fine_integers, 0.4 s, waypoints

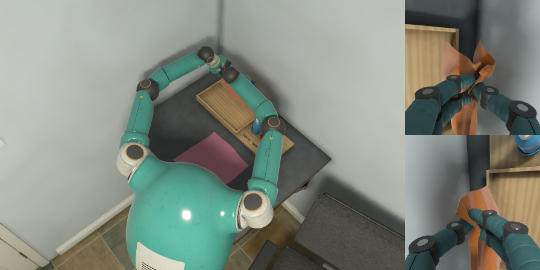R 679 0 185, 48 -23 -84, -76 37 -54, 0, tips 0 -8 146, 12 3 148, -12 6 147. L 749 147 183, 49 -23 -84, 76 -37 54, 0, tips 0 8 146, 12 -5 148, -12 -3 147. Base. Camera -445 -296 1550, 50 24 -83, 41 -91 -2
67943,47,18454,-14584,23421,-6783,0,0,-759,14618,1151,286,14753,-1152,642,14727,74887,14668,18317,22321,13972,4159,0,0,755,14596,1151,-453,14763,-1152,-303,14736,0,0,0

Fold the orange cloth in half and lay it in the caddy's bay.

67928,51,18430,-14578,23417,-6787,57,0,1592,13283,1152,-1632,13717,-1152,-1231,13775,74883,14681,18288,22320,13969,4166,0,0,-1574,13312,1151,1454,13762,-1152,1559,13748,1,-9,-2
